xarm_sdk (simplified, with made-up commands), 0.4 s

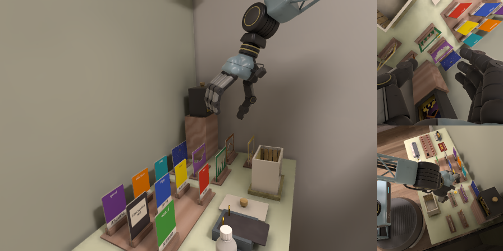R 632 -36 252, 30 21 -93, 52 78 35, 84, tips 0 -60 176, 30 47 178, 0 47 178, -30 47 178. Base. Camera 329 571 386, 59 -76 -27, -80 -60 -6
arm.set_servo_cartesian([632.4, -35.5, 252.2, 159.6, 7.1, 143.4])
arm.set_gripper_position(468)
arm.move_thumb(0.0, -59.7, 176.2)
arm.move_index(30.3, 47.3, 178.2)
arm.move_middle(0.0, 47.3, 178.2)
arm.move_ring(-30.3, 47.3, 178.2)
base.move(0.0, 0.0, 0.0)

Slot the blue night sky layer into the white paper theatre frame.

arm.set_servo_cartesian([669.7, -27.1, 228.2, 157.8, 6.1, 132.8])
arm.set_gripper_position(294)
arm.move_thumb(0.0, -44.3, 176.2)
arm.move_index(30.3, 28.8, 178.3)
arm.move_middle(0.0, 28.8, 178.3)
arm.move_ring(-30.3, 28.8, 178.3)
base.move(-0.2, 0.0, 0.0)
